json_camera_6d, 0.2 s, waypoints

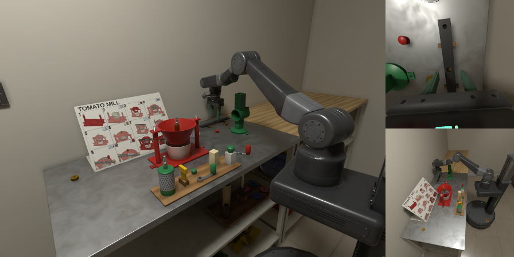R 150 -86 1351, 4 93 36, -61 -27 75, 52. Base. Camera 475, -4 -93 -36
{"arm": {"position": [0.150, -0.086, 1.351], "rotation": [-0.795, 0.247, -0.554, -0.606, -0.266, 0.750], "gripper": 0.052}, "base": [0.000, 0.000, 0.000]}

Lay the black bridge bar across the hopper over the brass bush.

{"arm": {"position": [0.150, -0.084, 1.352], "rotation": [-0.797, 0.248, -0.551, -0.603, -0.271, 0.750], "gripper": 0.052}, "base": [0.000, 0.000, 0.000]}
